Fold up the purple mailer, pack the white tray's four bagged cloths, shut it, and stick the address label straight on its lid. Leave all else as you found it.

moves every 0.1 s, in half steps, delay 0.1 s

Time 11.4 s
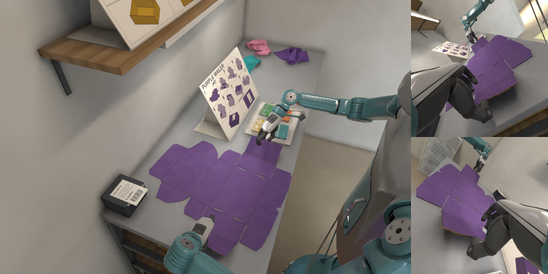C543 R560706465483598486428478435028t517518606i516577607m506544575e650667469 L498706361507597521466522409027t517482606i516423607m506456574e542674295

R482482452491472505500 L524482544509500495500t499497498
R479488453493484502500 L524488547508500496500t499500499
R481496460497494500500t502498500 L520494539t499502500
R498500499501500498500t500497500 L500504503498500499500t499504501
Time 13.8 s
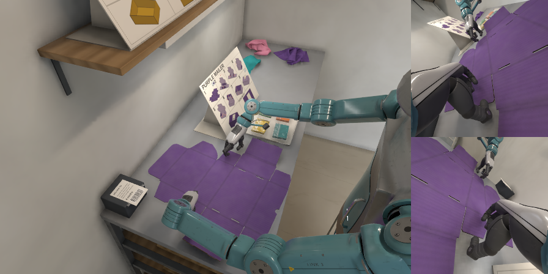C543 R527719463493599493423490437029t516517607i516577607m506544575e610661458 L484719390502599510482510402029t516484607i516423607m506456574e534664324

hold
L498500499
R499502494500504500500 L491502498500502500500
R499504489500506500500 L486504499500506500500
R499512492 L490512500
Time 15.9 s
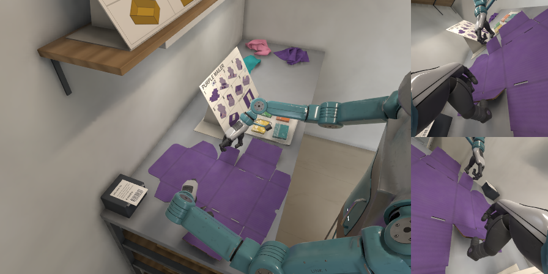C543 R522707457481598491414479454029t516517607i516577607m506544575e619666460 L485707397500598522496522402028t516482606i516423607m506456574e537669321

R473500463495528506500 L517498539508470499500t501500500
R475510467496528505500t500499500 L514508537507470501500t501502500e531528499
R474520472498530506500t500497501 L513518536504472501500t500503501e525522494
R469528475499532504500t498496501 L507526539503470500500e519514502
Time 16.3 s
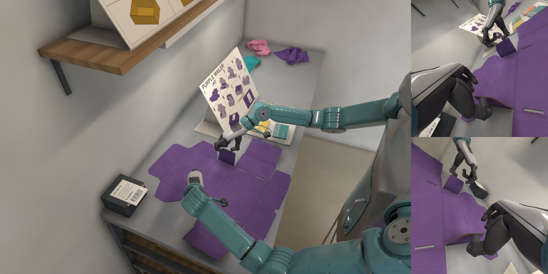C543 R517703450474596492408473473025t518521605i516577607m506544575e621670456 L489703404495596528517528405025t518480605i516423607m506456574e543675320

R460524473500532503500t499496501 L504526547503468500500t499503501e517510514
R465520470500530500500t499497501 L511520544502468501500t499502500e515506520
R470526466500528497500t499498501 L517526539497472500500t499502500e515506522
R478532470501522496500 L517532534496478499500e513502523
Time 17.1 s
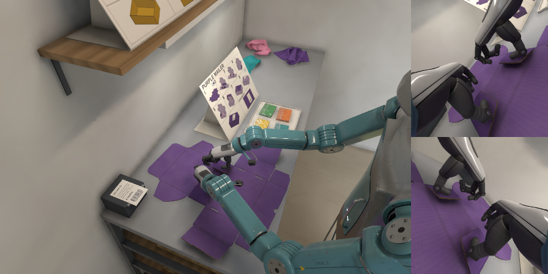C543 R506716439476597501403475507030t515516607i516577607m506544575e613677438 L493716419488597522549525416030t516484607i516423607m506456574e548677327

R500504500t501500499 L502504501
R505486509 L495482491e486494486
R511464519t501500499 L488462480e472488471
R515452522500494500500e515490540 L485454473500506500500
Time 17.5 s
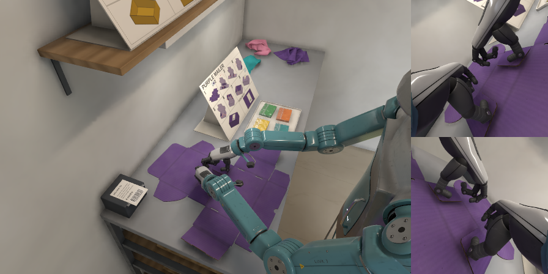C543 R506716440476597502403476507030t516516607i516577607m506544575e613676439 L493715419488597521549524416030t516484607i516423607m506456574e546676325

R520452526500488500500e516484554 L486452469500512500500
R535442533501478496500e523476564 L488442454496522499500t500499500
R550432534500470490500e525470568 L493434441491528495500
R549440528500472490500 L498440445491526495500
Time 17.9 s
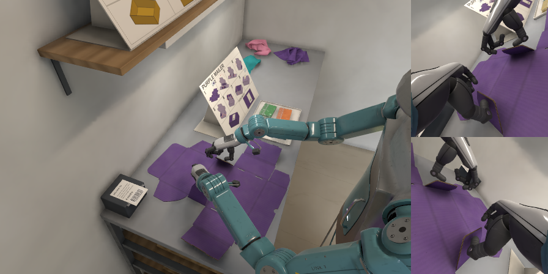C543 R511706445477597500403478498029t516517607i516577607m506544575e617673448 L490705412490597521541523412029t516484607i516423607m506456574e540673319

R538458520499480492500 L499458459492522497500
R520478510498488496500 L500478477
L501492493
hold
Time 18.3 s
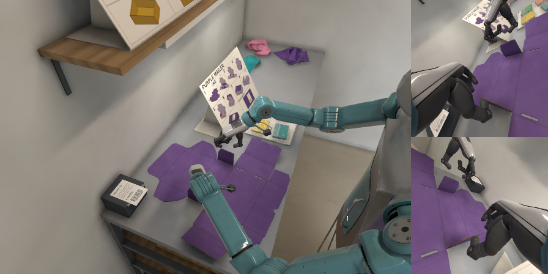C543 R519696449483598497403482483029t516517607i516577607m506544575e620669457 L490696403494598517528518406029t516483607i516423607m506456574e534668312

hold
hold
hold
Lt501502504i500497506m500500504
Lt502509512i500488514m499499520
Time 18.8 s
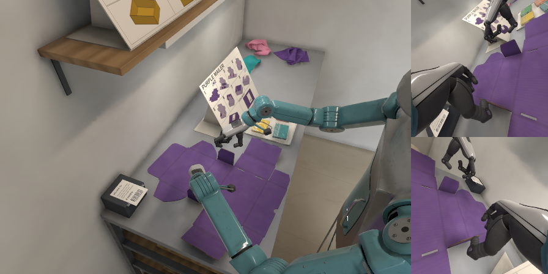C543 R519696449483598497403483483029t516517607i516577607m506544575e620669457 L490696402495598517528518406029t516483607i516423608m506456575e534668312

Lt501519516i502478516m498478541
Lt498524511i504477509m498445544
Lt500519505i505486503m499447529
Lt500511500m500461509
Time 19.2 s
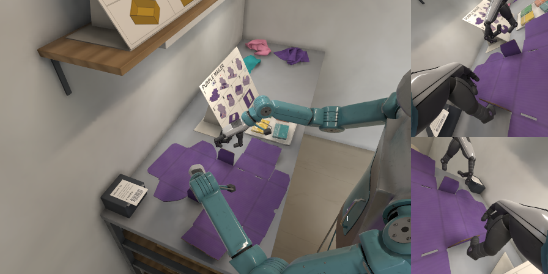C543 R519696449483598497403483483029t516517607i516577607m506544575e620669457 L490696402495598517528518406068t517501623i518400624m504436617e534668312

Lt499504499i502499500m500482500
hold
hold
hold
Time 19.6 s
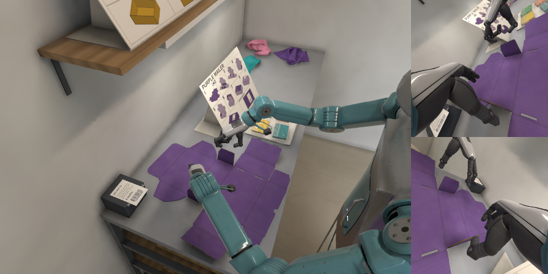C543 R519696449483598497403483483029t516517607i516577607m506544575e620669457 L490696403495598517528518406096t515512623i521395624m504394625e534668312

hold
hold
R519498489499500502500 L512498504497512500500
R541496474495502506500 L527498508493524499500
R567494461491502511500 L544496515488536499500
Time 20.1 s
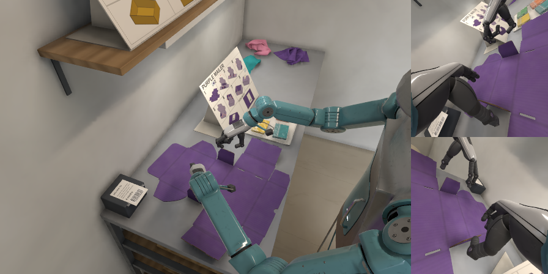C543 R522696447482598496403481483029t516517607i516577607m506544575e622669457 L492696403496599516522516404096t515512623i521395624m504394625e534667312

R584492452490500515500 L556494519487544500500
R591492447490500515500 L561494520484550500500
R590492444489500514500 L563500524484552500500
R585498437489502511500 L561518535487550500500
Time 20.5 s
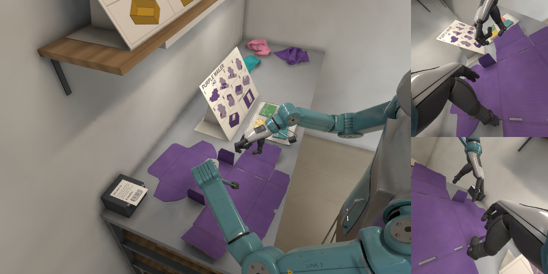C543 R541694435470595489406468486029t516517607i516577607m506544575e646678456 L506695407499600505484505401096t515512623i521395624m504394625e531663320

R580506431491504508500 L558540549490548500500
R566518422496504502500 L549562557494538498500
R551528416501506496500 L538576558498528499500
R538536410503508490500 L522578540500518500500
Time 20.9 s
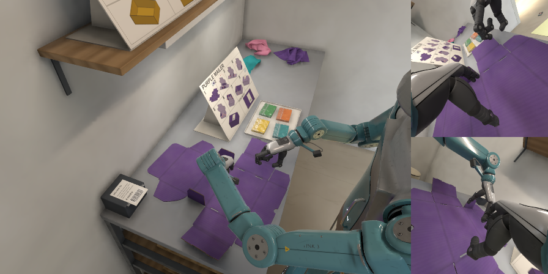C543 R554696421466593487407465490029t516517607i516577607m506544575e658683450 L516705417501600500458500409096t515512623i521395624m504394625e534661331

R532542408504510488500 L510568520
R525546413506508487500 L503548502
R520548426508506483500 L502528497
R509550446508504483500 L501518496
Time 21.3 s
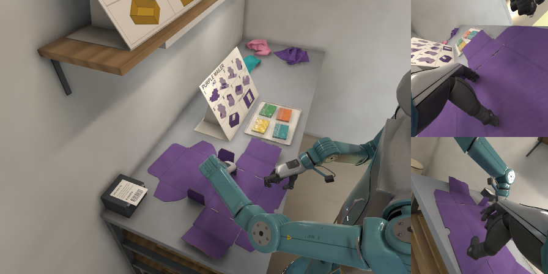C543 R561705402474596492404474495029t516517607i516577607m506544575e661690432 L518717421500600500453500412096t515512623i521395624m504394625e538662340

R500552467508502483500 L503524492499500502500
R494554482509500482500 L503530492m500499501
R489550491508500483500e472504491 L503534490
R492530497503500490500e479502501 L503534490
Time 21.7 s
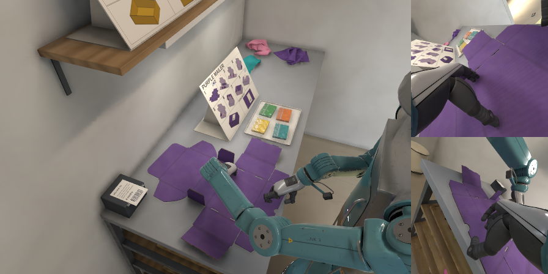C543 R562717395487599498401487495029t516517607i516577607m506544575e658692422 L519718421500600503453503412096t515513622i521395624m504395624e539663338

R496510502501500496500e492500504
Lm501498502
hold
Lm501497502
hold
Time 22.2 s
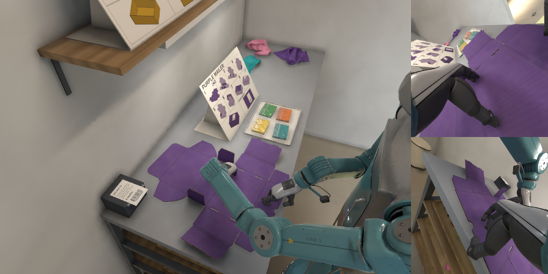C543 R561719395490600500401490495029t516517607i516577607m506544575e655692423 L519718421500600504453503412096t515513622i521395624m504395625e539663338

R496500502 L503536490t501498500
R495502503
R495502503 Lt501497500m501496501
Lt501496501
Lt501495501
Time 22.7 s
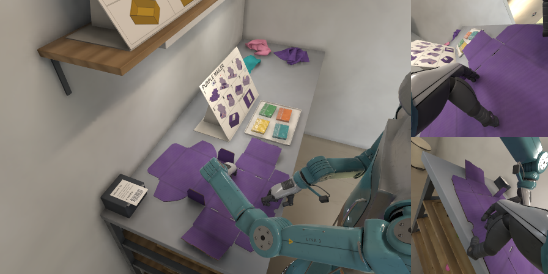C543 R561719395490599500401490495029t516517607i516577607m506544575e655692423 L518718420499600504453503412096t515512622i521395624m504394625e539663338

hold
Lm501497502
hold
hold
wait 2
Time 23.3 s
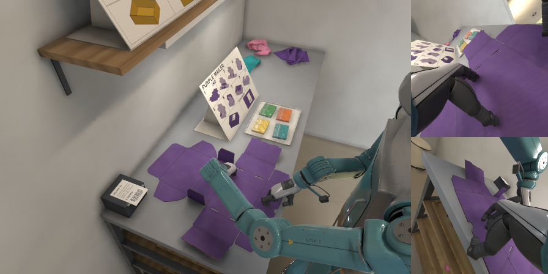C543 R561719395490599500401490495029t516517607i516577607m506544575e655692423 L518718420500600504453503412096t515511622i521395624m504393626e539663338

hold
Lm500498501
Lm500498500
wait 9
Lm500499502
hold
hold
hold
hold
hold
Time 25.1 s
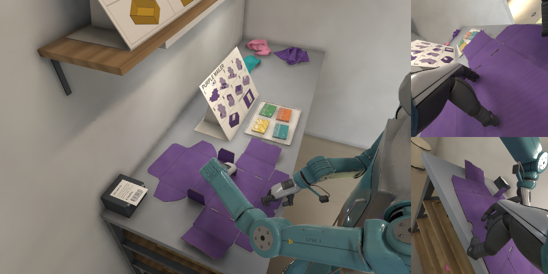C543 R561719395490599500401490495029t516517607i516577607m506544575e655692423 L518718420499600503453503412096t515512622i521395624m504393625e539663338

hold
hold
hold
Lm500499501
hold
hold
hold
hold
hold
hold
Lm501500501
hold
hold
hold
hold
hold
hold
hold
Lm500500502
hold
hold
hold
hold
hold
hold
hold
Lm501501502
hold
hold
hold
hold
Lm500501501
hold
hold
hold
hold
hold
hold
hold
hold
hold
Lm501501502
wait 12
Lm500501502
hold
hold
hold
hold
hold
hold
hold
Lm501501502
hold
hold
hold
hold
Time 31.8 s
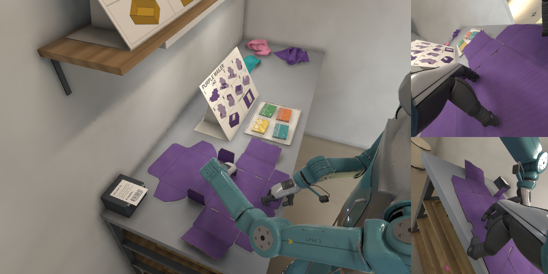C543 R561719395490599500401490495029t516517607i516577607m506544575e655692423 L518718420499600504453503412096t515512622i521395624m504394625e539663338

hold
hold
hold
hold
hold
Lt500496501
Lm500501502
hold
hold
hold
hold
hold
hold
hold
Lm501500501
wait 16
R495512503
R491522505
R487518510
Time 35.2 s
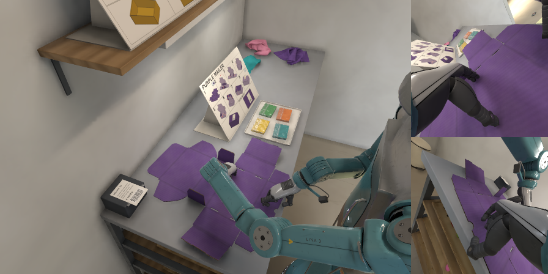C543 R560721395490599500401490495029t516517607i516577607m506544575e655692423 L518718420499600504453503412096t515512622i521395624m504394625e539663338

R484508510
R487506510t500499500 Lm500500501
R487504510
R487500510t499501500
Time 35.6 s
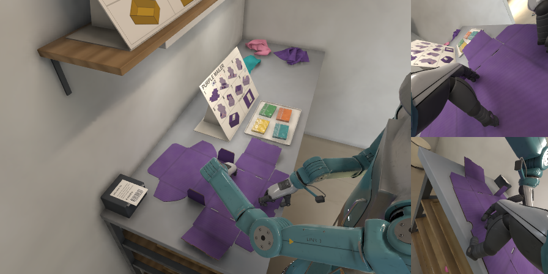C543 R559721396490600499401490495031t517515607i516577607m506544575e653692423 L519718420499600504453503412096t515512622i521395624m504394625e539663338

R487494510 Lm501500502
R488486509501500506500t497503499
R488476509500500510500t496504498 Lt501496501
R487470510500500513500t495505497
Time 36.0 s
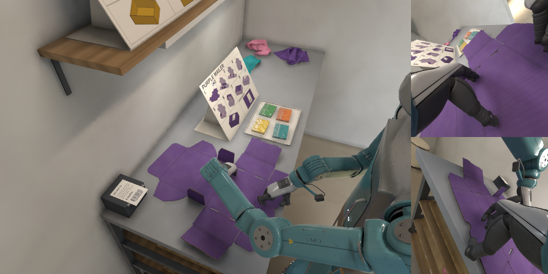C543 R558719397489599499401489495033t519513608i516577607m506544575e653692424 L518718420499600504453503412096t514512622i521395624m504393625e539663338

R482462514499500514500t494505497 Lt502496501
R476458517500500516500t493506497
R473456522500500516500 Lt504496501
R465458526500500513500t493507496 Lm503502501
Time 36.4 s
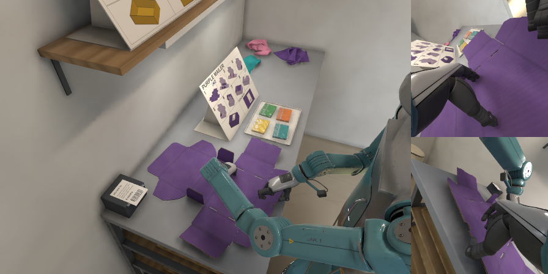C543 R556712398479598499402479495032t518514608i516577607m506544575e654692425 L518718421499600504453503412096t512511622i521395624m502392625e539663338

R457464532501500511500t493507496 Lt506497501
R450474534t493506497 Lt507497501m504503502
R447488535500500503500t493504497 Lt508497501m504504502
R450502534500500503500t495501499 Lt509497501
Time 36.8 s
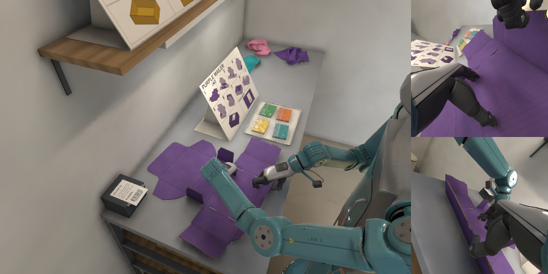C543 R548702402473596499404473496025t514521605i516577607m506544575e648691427 L518718421498600504453503412096t512511622i521395624m502391625e539663338

R451512533500498503500t498498500 L506536489t509497501m504505502
R447522532500486503500t500496501 Lt510498501
R444532529500472500500t500494502 Lm504506502
R450536524500464497500t501492502 Lt510497501
